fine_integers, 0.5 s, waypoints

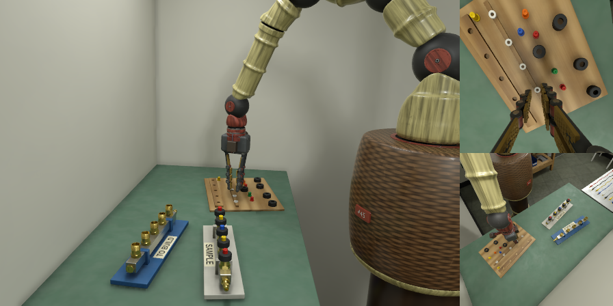R 398 -465 899, 0 0 -100, -82 57 1, 20. Base. Camera 771 769 1333, -27 -93 -24, -96 27 3
39803,-46533,89914,14492,-27842,-73,2048,0,0,0

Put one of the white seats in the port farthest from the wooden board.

39800,-46517,89935,20105,-24083,-105,2051,17,-75,0
